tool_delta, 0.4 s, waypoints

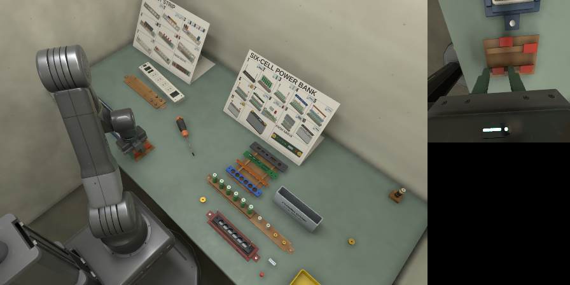R -309 1099 663, 0 100 0, 70 0 72, 36. Base. Camera 1944, 1 84 54, 100 -1 0

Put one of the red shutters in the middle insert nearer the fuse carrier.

R500500501500500500477 B500500500
